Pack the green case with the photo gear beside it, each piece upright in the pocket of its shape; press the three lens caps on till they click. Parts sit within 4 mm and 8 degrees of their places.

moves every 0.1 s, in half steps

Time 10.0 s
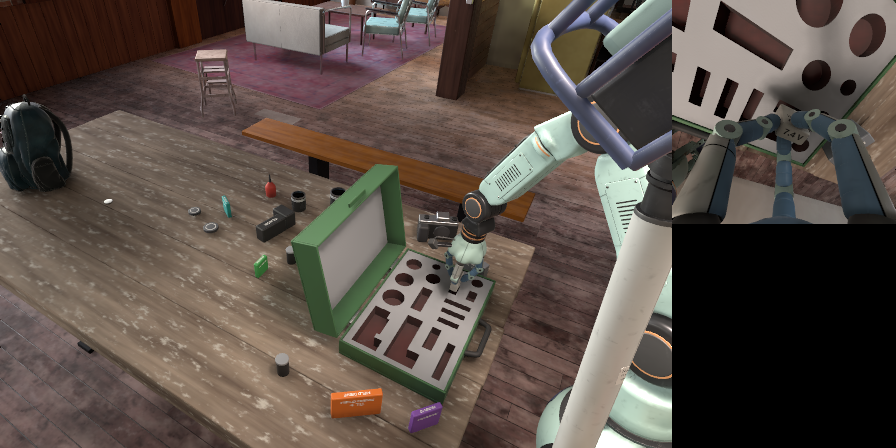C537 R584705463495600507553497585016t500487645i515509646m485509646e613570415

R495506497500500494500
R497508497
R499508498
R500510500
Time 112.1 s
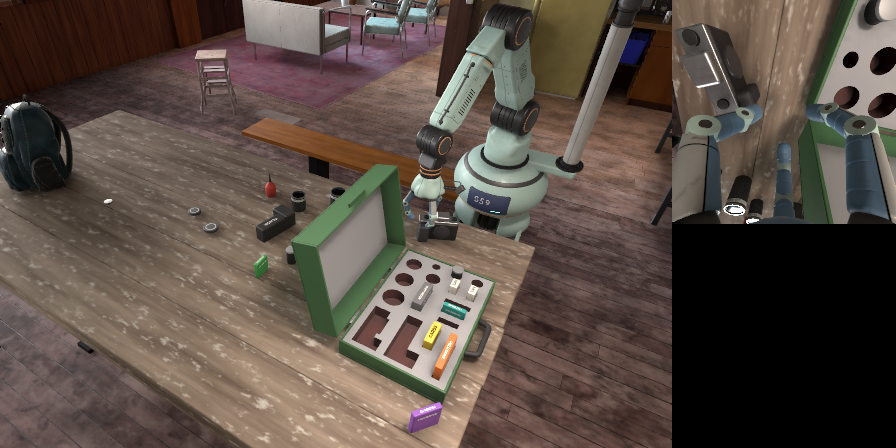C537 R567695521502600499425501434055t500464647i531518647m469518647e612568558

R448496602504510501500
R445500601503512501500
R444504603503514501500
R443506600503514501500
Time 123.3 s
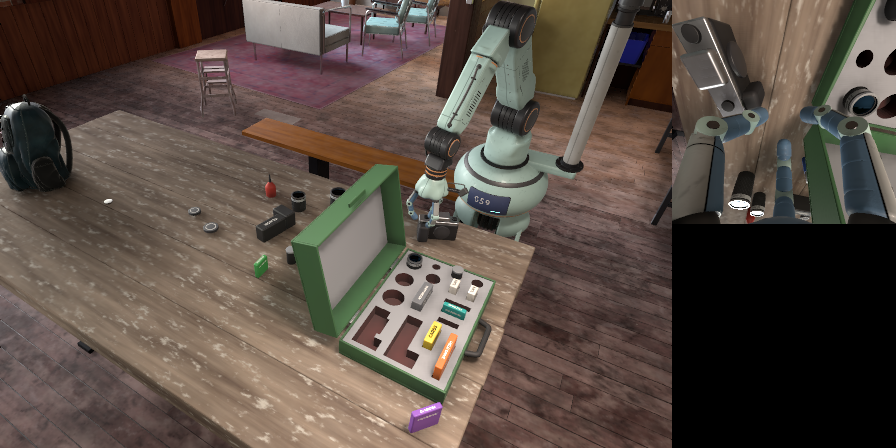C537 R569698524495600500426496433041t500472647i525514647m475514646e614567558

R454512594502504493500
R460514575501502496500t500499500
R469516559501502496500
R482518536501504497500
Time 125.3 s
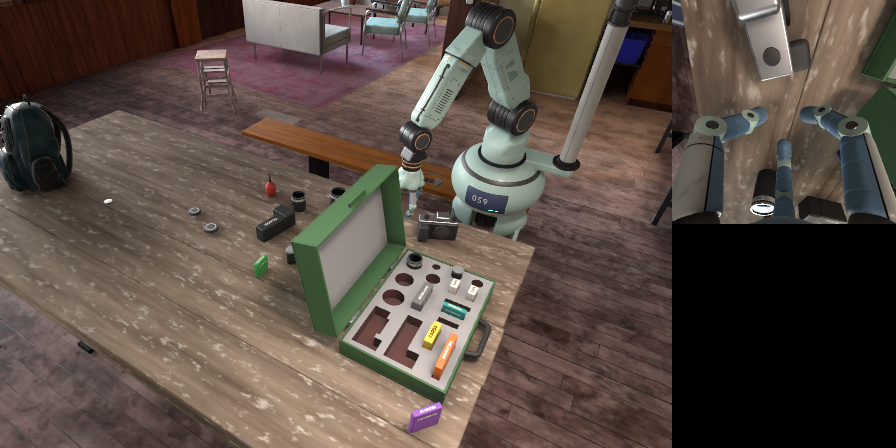C537 R559704544500600500425500434042t500471647i525514647m475514646e603569565

B493475521
B492471524
B492468526
B491466528
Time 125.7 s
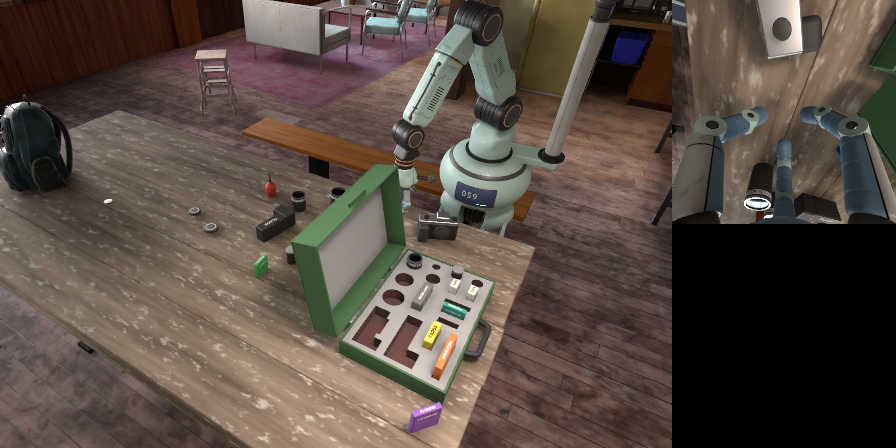C537 R553704547500600500429500429042t500471647i525514647m475514646e596569571

R498500501 B490465529
B490464530
B491464529
B491464530
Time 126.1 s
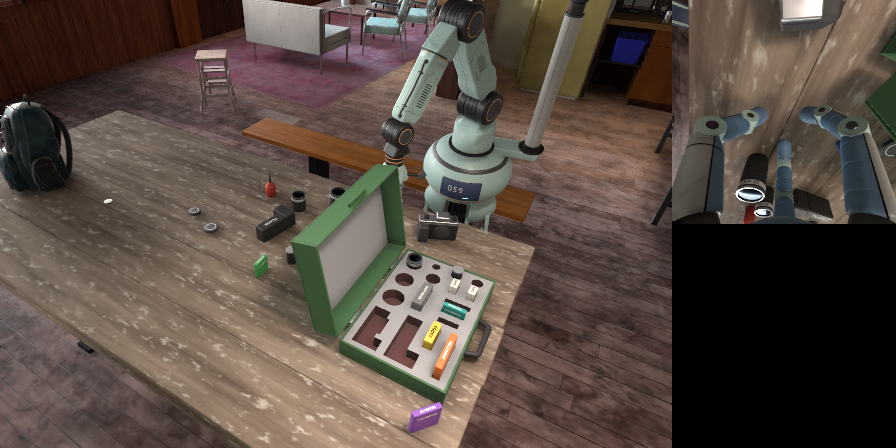C537 R547704550500600500435500424042t500471647i525514647m475514646e587569578

B491466528
B491468526
B492471524
B493475521
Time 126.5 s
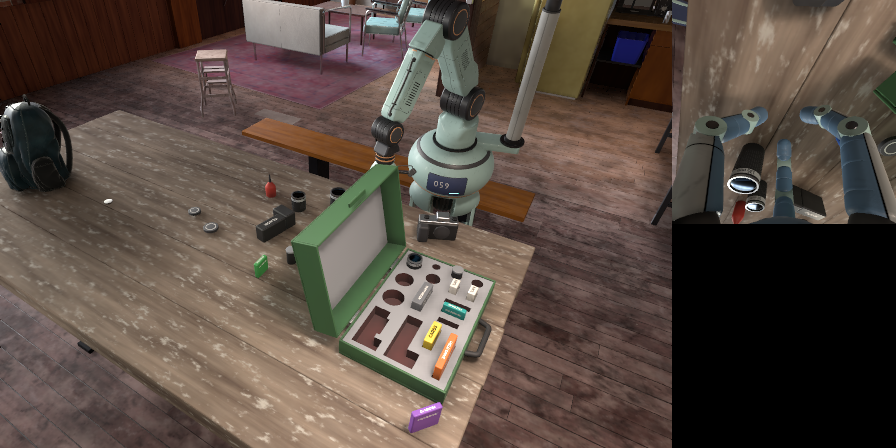C537 R540704552500600500442500419042t500471647i525514647m475514646e578569584

B494479518
B495484514
B497489509
B498494505
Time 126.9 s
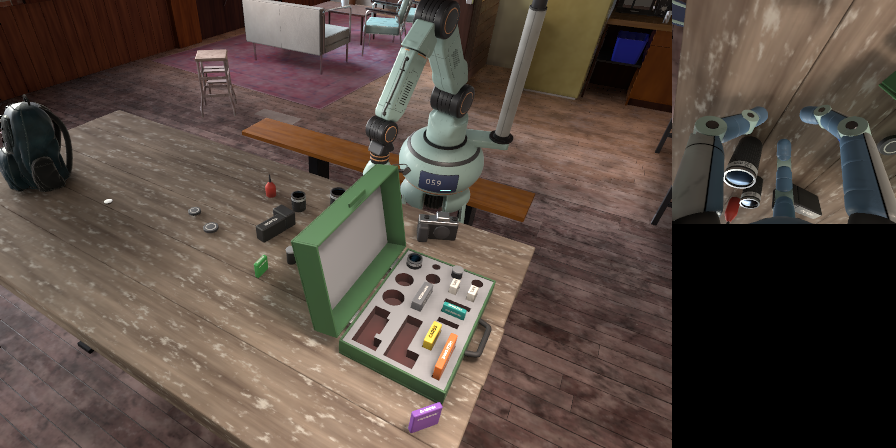C537 R536704553500600500446500416042t500471647i525514647m475514646e573569586

hold
hold
hold
hold
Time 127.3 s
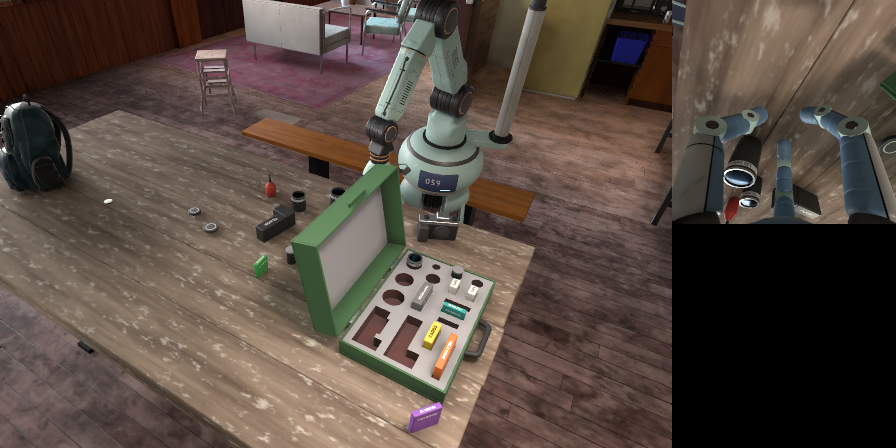C537 R535704553500600500446500416042t500471647i525514647m475514646e572569587

hold
R495486497498500501500
R489472491
R465470478495500504500
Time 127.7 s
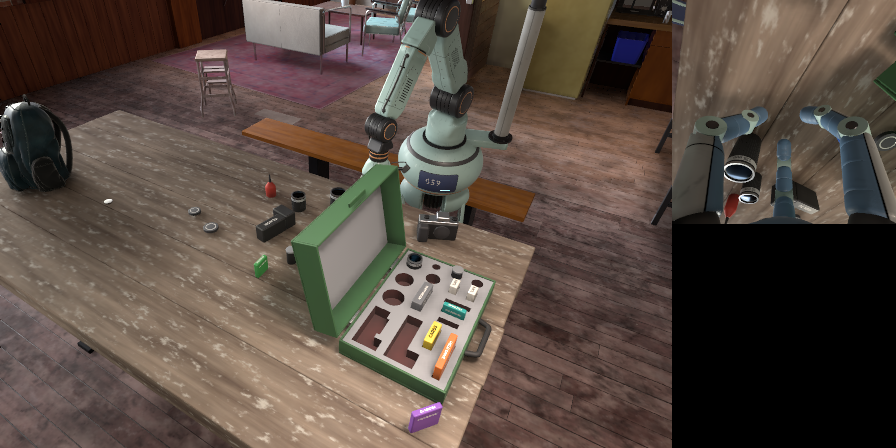C537 R534701552500600499446499416042t500471647i525514647m475514646e573568588

R441478463493500504500
R418480452491500505500
R405482445491500505500
R400486443491498505500
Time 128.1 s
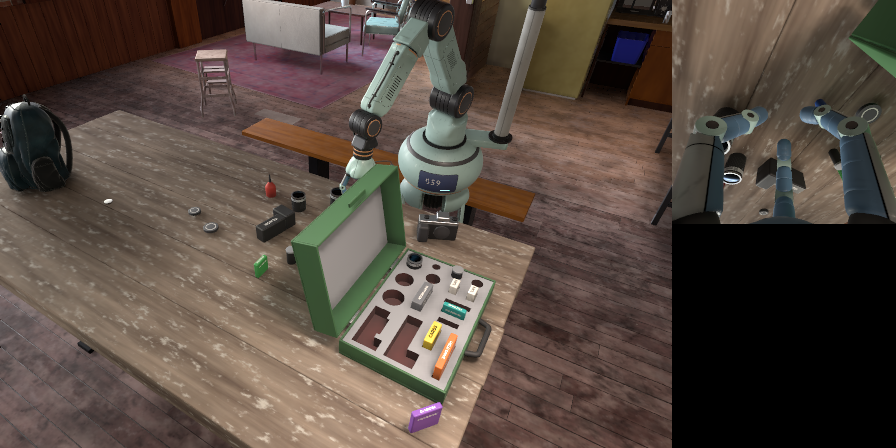C537 R518696542497600493447493416042t500471647i525514647m475515646e568572586

R399488444494498506500
R399492444494500506500
R400496443493500504500
R403506438491500505500
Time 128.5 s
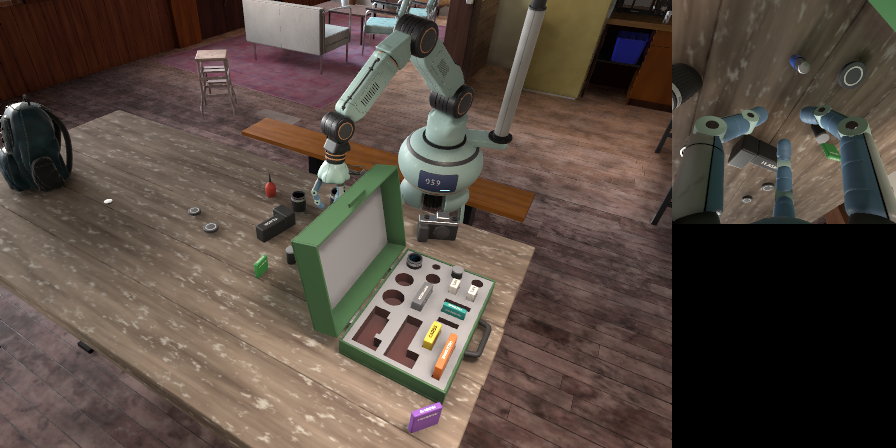C537 R496694530494599489447487416042t500471647i525514647m475515646e556583581

R406516435492500507500
R411528431492500507500
R420538432492500507500
R436542441491500505500
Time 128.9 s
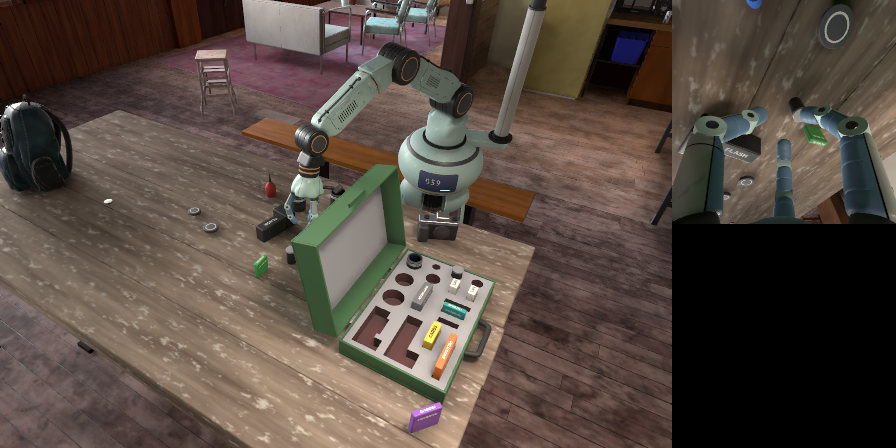C537 R476700516490598484448482417042t500471647i525514647m475515646e545602574

R455538454493500504500
R473534471
R488530483
R496518493
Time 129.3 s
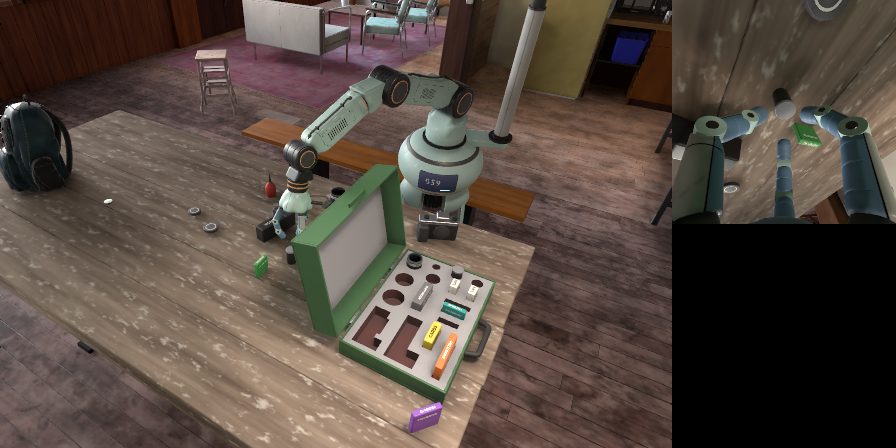C537 R469707509489598482448479417042t500471647i525514647m475515646e540615571

hold
R500500500
hold
R499504498
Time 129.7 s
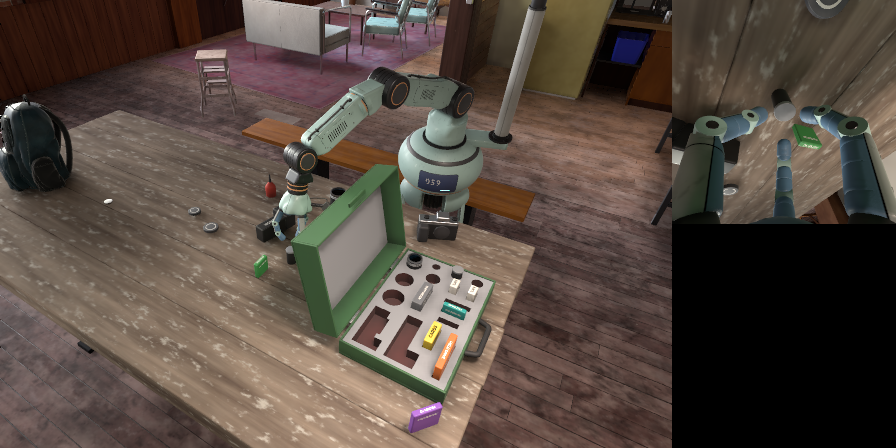C537 R469708509488598481448478417042t500471647i525514647m475515646e540615571

R498518494498498501500
R496534493
R496540493
R496536493
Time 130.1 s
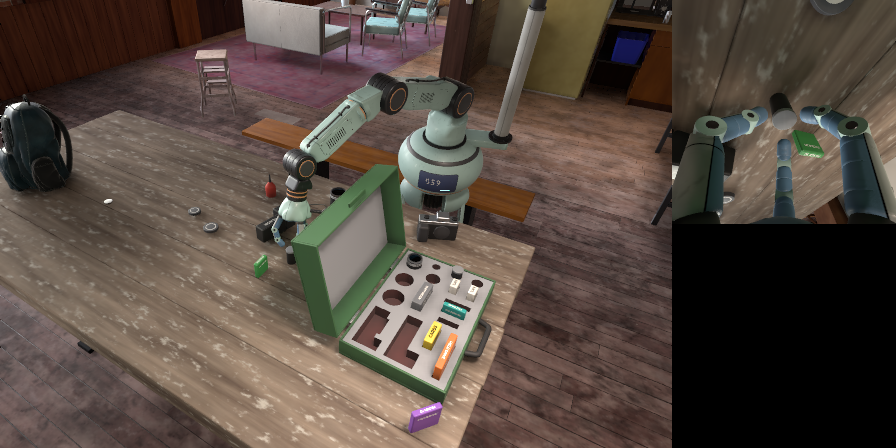C537 R469714507489597481449477417042t500471647i525514647m475515646e539620570

R496528495
R497520497
R499512498
hold
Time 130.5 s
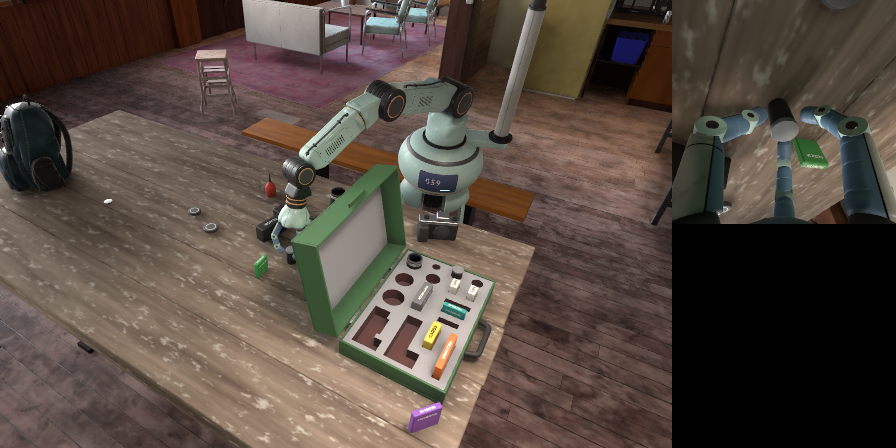C537 R468719506489597481449477417042t500471647i525514647m475515646e538625569

hold
Rt500505500i495497500m504498500
hold
Rt500505500i495497500m504497500
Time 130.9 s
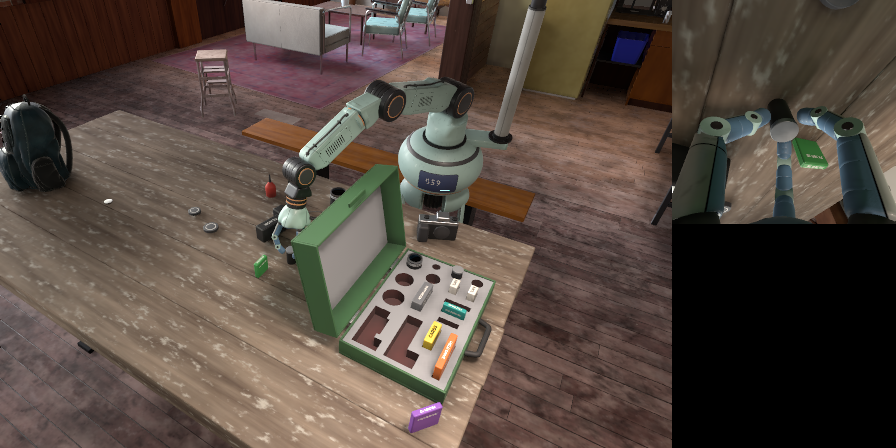C537 R468719506488597481449477417034t500475647i521512647m478513647e538625569

Rt500505500i494497500m504497500
Rt500505500i495497500m504497500
Rt500503500i494497499m502499500
Rt500503498i495497497m504498498
